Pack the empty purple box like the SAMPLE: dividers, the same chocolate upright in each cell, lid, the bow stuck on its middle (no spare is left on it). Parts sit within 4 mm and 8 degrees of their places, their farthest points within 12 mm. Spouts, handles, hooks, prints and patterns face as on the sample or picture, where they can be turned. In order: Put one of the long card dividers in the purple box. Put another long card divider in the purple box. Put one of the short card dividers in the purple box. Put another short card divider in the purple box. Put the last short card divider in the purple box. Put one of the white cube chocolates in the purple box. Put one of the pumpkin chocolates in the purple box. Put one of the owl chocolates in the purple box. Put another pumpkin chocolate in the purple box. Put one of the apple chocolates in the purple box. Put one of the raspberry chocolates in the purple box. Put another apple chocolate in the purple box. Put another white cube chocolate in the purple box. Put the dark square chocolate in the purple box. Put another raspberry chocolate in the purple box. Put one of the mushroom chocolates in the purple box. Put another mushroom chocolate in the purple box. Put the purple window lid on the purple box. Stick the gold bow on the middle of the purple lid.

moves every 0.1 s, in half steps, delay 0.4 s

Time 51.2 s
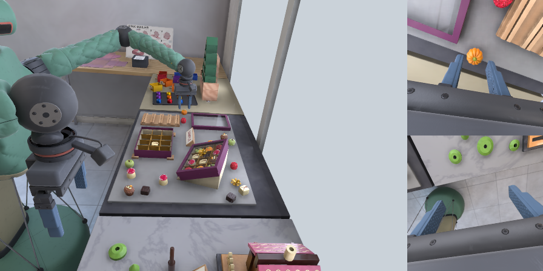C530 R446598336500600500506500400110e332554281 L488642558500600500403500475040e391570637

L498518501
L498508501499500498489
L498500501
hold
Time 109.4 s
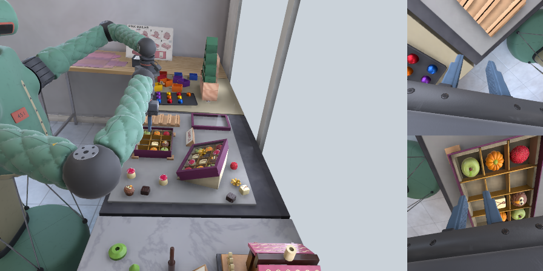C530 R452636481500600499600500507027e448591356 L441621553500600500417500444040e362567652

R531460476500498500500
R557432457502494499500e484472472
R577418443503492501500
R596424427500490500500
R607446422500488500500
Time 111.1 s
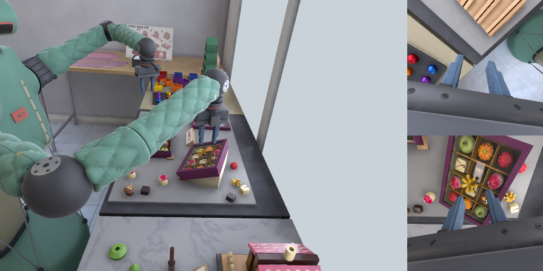C530 R519618435499600500595501531037e439587339 L441621553500600500417500444040e362567652

R574590447498492496500
R546592467e516544524
R521574483499498498500e511534519
R505544496
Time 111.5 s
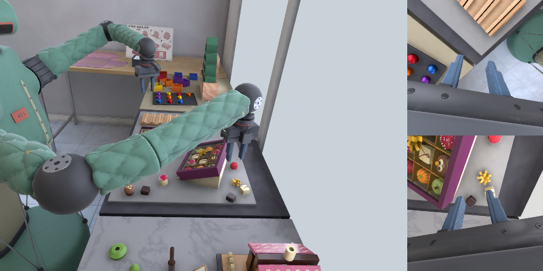C530 R541624419499600500592501539037e441588343 L441621553500600500417500444040e362567652

R498520501
hold
hold
hold
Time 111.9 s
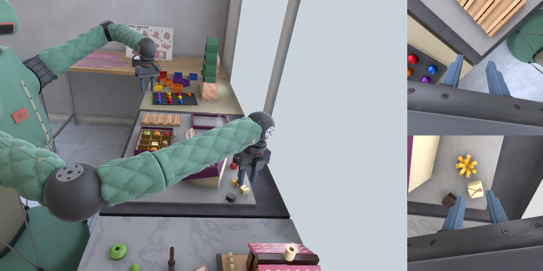C530 R550641412499600500591501541037e443595345 L441621553500600500417500444040e362567652

R497506499
R497512499500498500500
R497518499
R499518498
R499512498
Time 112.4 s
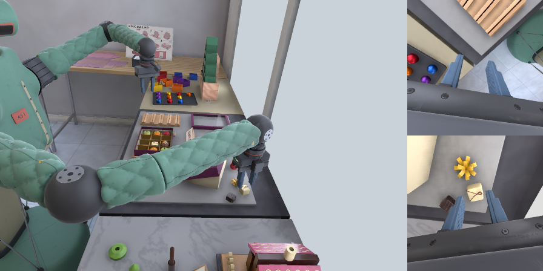C530 R550642413500600500591500541037e443597345 L441621553500600500417500444040e362568652

R499502498501500497489
hold
hold
R497496499
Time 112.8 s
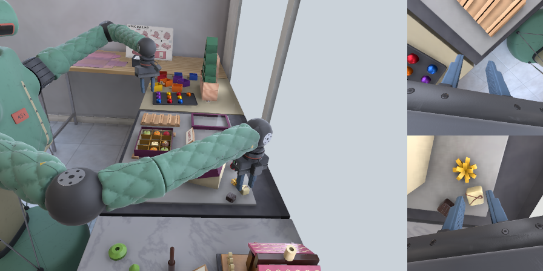C530 R550646413500600500591500542037e443599345 L441621553500600500417500444040e362568652

hold
hold
hold
hold
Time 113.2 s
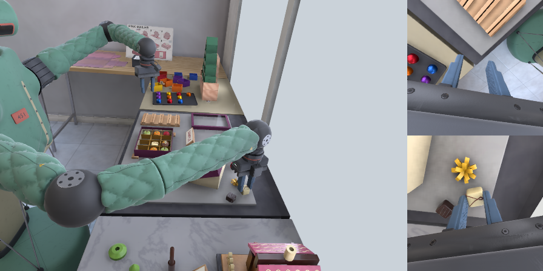C530 R550647413501600500591499542027e443599345 L441621553500600500417500444040e362568652

R497482499
R496462500
R487430506500502500500
R474406515e507460514
R452392530500504500500e500454504
R432392544500508500500e499458503
R416404556501510502500e495466498
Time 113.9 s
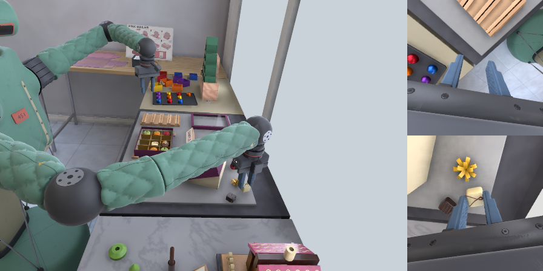C530 R550642413501600500591499542027e443598345 L441621553500600500417500444040e362568652

R406424563501510502500
R396444570501510502500
R392470571501512502500
R387488574501512502500e500500500
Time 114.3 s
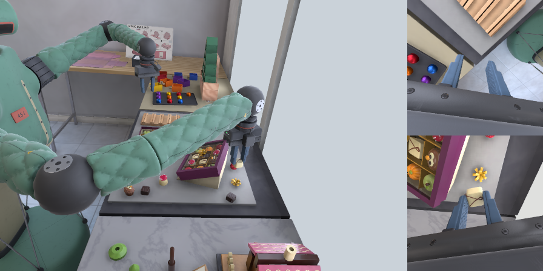C530 R540621420501600500592499538027e441588343 L441621553500600500417500444040e362567652

R389496573501512502500e502498504
R386498577501512502500e504498509
R387500578501512502500
R387506578501512502500
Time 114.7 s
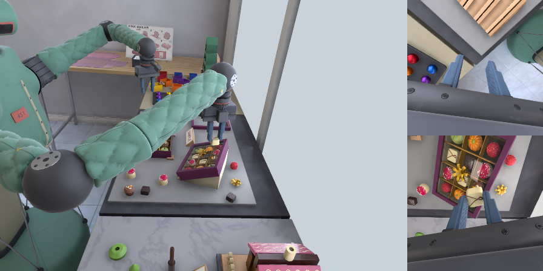C530 R519611435501600500595499531027e439584340 L441621553500600500417500444040e362567652

R388514576501512502500
R390532572501512502500e517512527
R394550571501512502500e520516533
R394564571501510502500
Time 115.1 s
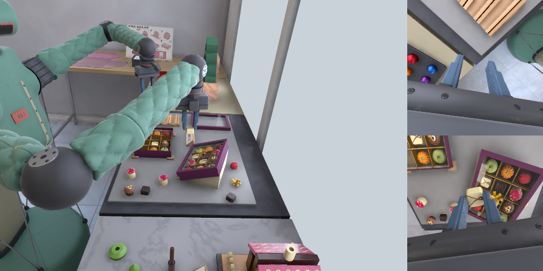C530 R496611451501600500597499523027e439582340 L441621553500600500417500444040e362568652

R401568567501510502500
R406570563501510502500
R412566557502510499500
R430550544e519526535
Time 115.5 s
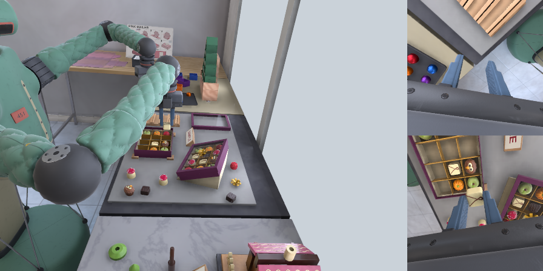C530 R474619466500600499599500514027e441583345 L441621553500600500417500444040e362567652

R454530529501504502500e514514529
R477510513
R492502502
hold
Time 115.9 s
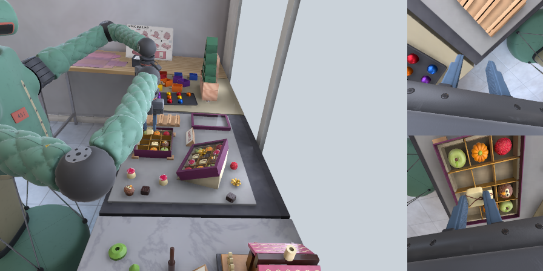C530 R456634479501600500600499507027e446589353 L441621553500600500417500444040e362567652

hold
R499510498
R500522500
R500532500
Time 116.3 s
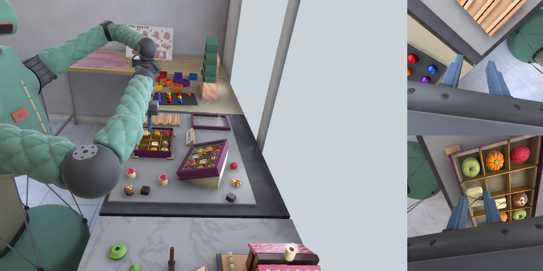C530 R452636481500600500600500506027e447590356 L441621553500600500417500444040e362567652

R499532498
R496522497
R499510498501500497503
hold
